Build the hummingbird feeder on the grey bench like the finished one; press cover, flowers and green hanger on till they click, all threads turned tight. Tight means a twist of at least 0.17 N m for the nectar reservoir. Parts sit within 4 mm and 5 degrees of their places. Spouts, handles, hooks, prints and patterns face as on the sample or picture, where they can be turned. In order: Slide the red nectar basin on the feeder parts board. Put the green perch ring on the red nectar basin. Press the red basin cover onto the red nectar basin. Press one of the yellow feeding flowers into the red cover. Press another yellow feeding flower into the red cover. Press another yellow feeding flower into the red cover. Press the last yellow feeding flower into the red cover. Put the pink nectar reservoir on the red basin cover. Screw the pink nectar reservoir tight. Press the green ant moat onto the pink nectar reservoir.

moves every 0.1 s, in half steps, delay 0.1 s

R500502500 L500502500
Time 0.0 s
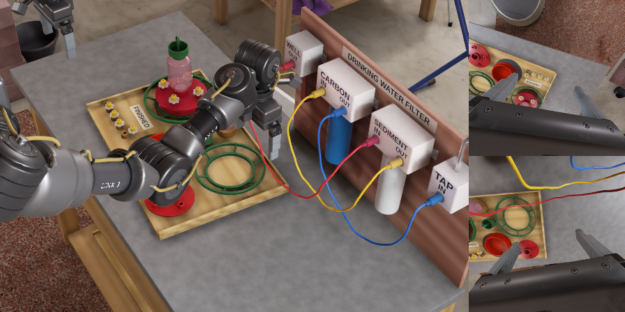C544 R513789556500600500558500419110e466753496 L399773622500600500442500581110e345683637

B500500495
B500500484
B500500468
R505504497 L505502497 B500500453
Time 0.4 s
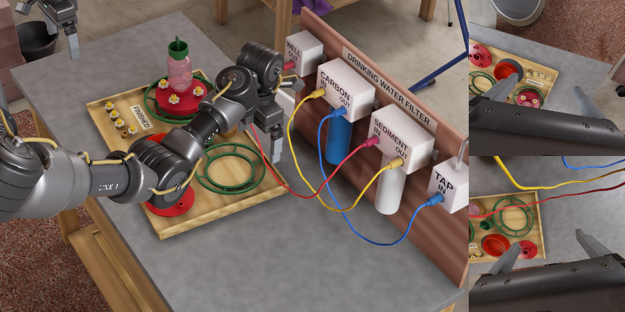C544 R515789552500600500556500417110e467753494 L403773621500600500444500583110e348683638

R507504495 B500500442
R505504494 L507500495 B500500434
B500500431
B500500432
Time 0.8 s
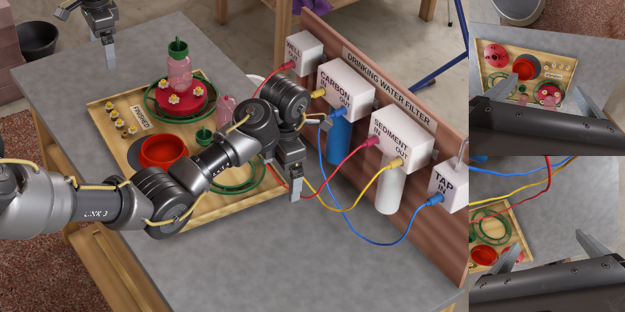C544 R526789523500600500540500408110e468753477 L429773612500600500460500592110e375683639

B500500437
B500500445
B500500457
L497504503 B500500471
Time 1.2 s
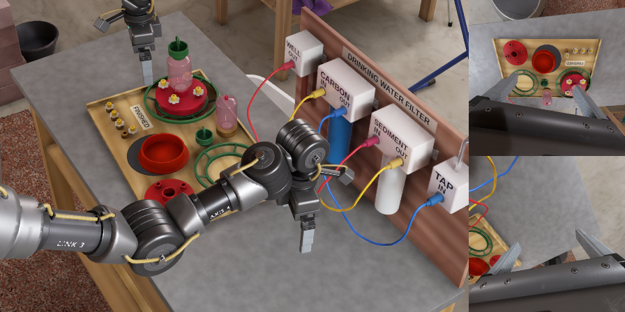C544 R531789496500600500524500403110e465754458 L450773600500600500476500597110e406683634

R499500504 B500500487
R498500506 L495504503
R498500506
L499502502
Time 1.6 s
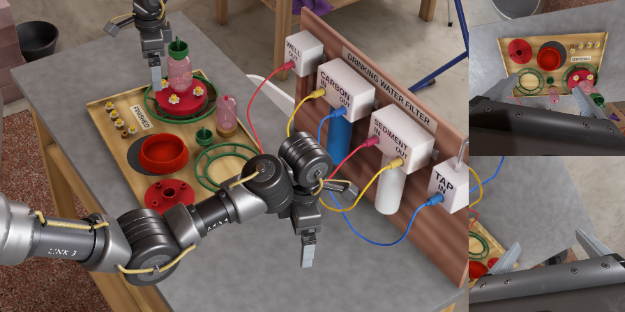C544 R532789488500600500518500402110e464753453 L456773596500600500481500598110e414683632

hold
hold
hold
hold
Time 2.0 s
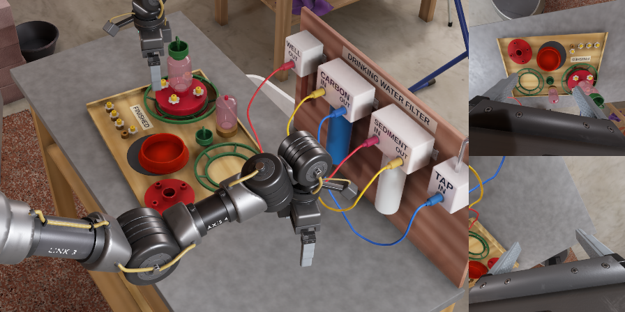C544 R532789488500600500519500402110e464753453 L456773596500600500481500598110e414683632

hold
L499516504500502500460
L501534508500504500460
L503558515500508500460
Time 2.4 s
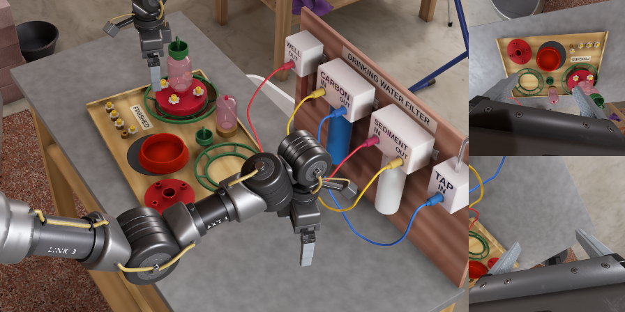C544 R532789488500600500519500402110e464753453 L456775596500600500482500598109e414684632

L503574521500510500460
L502588525500512500460
L503596528500512500460e504538501
Re502496501 L503596528501512498463e505536497
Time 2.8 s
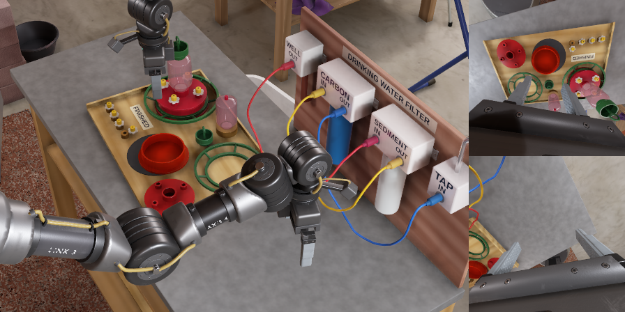C544 R532789488500600500519500402110e464753453 L456791601499600500489500599052e415692633

L503596528501514498500e505536497
L503594528500514497500
L503596528498514499500e498554496
L504590527500512500500
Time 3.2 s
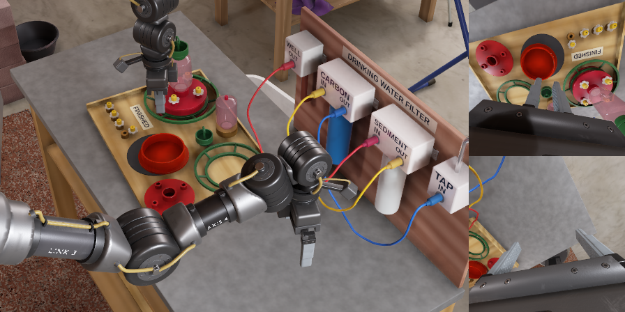C544 R532789488500600500519500402110e464754453 L457810607500600500499500600023e417702631

L504584524501510498500
L503564518501508498500
L501546511501506498500
L501526506
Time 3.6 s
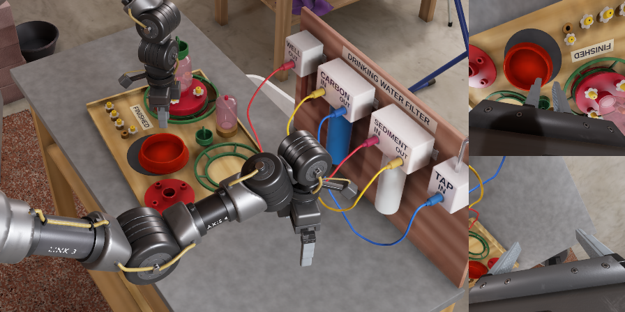C544 R532789488500600500519500402110e464753453 L458826611499600500506500600023e419713628

L499518502
L500512500
L501510498
L501508498
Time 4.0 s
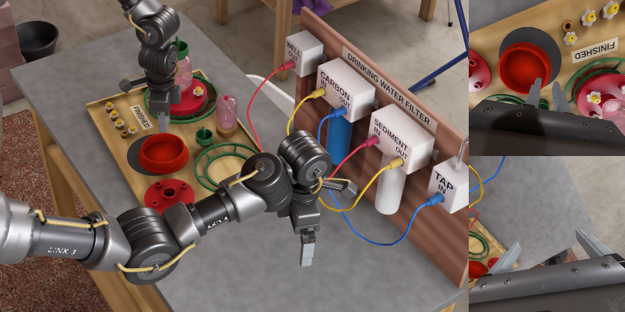C544 R532789488500600500519500402110e464753453 L457829612500600500507500600023e419715628

hold
L500504500
hold
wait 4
L502504501
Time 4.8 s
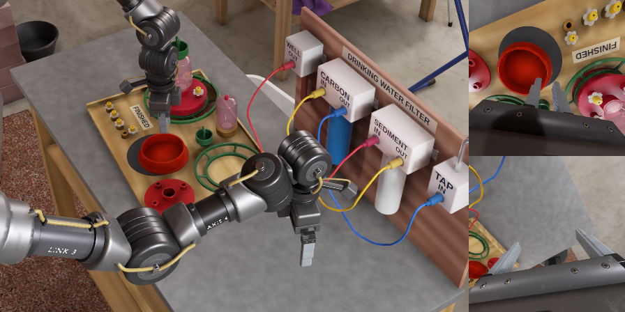C544 R532789488500600500519500402110e464753453 L458830612500600500507500600023e420716627

hold
hold
hold
L500518500
L500536500
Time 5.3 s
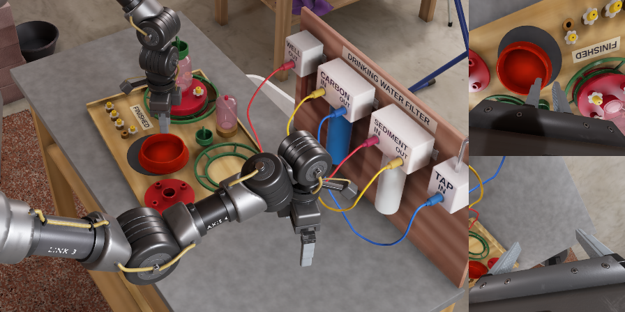C544 R532789488500600500519500402110e464753453 L458830612500600500507500600023e420716627

L502544501
L502540501
L502526501
L499512502
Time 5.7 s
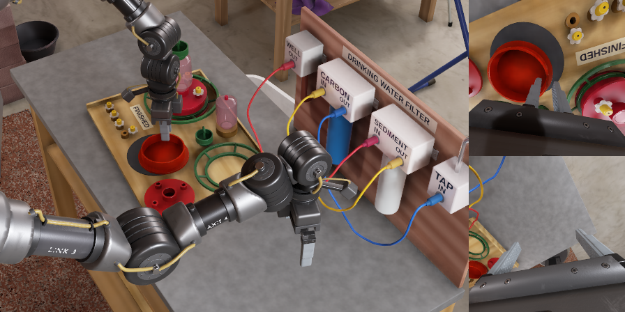C544 R532789488500600500519500402110e464753453 L458837612500600500507500600023e421721625

hold
L498502499500502500477
hold
hold
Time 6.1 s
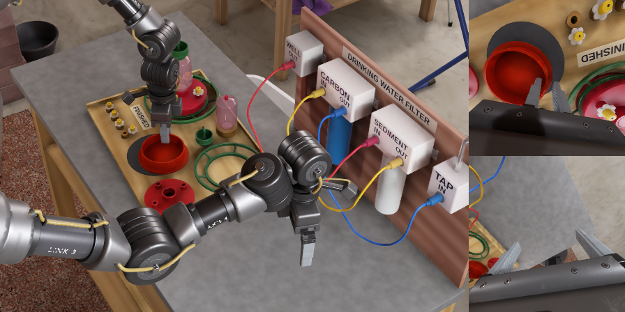C544 R532789488500600500519500402110e464753453 L458839612500600500507500600023e421722624

hold
hold
hold
hold
L490496502
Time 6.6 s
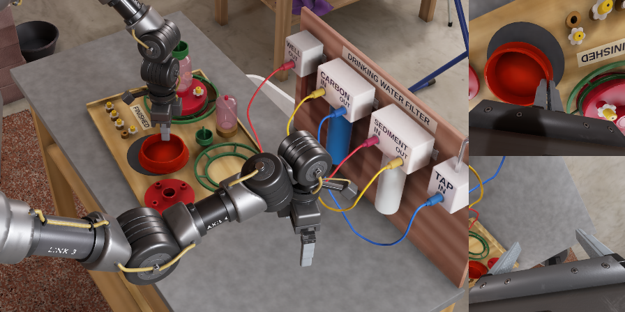C544 R532789488500600500519500402110e464753453 L458839612500600500508500600004e421722624

L479492503
L478498505
L481506505
L490508502497500500500
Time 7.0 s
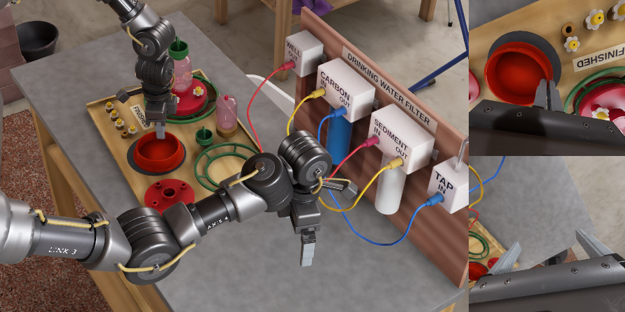C544 R532789488500600500519500402110e464753453 L454838613500600501508499600004e419721626

hold
L500502500
hold
hold
L500502500500498500514
